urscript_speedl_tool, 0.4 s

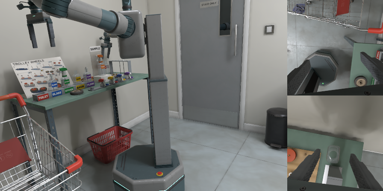R -444 193 2437, -24 96 16, 57 1 82, 76. L -551 4 1213, 0 100 0, -90 0 43, 128. Base. Camera 1222, -2 26 96, 100 8 0

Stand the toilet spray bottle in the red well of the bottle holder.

speedl(in_tool([-0.031, -0.005, 0.107, -0.01, 0.00, 0.00]), a=5) # right
rq_move(117) # right
speedl(in_tool([0.000, 0.000, 0.000, 0.00, 0.00, 0.00]), a=5) # left
rq_move(0) # left
set_base([0.000, 0.000, 0.000])
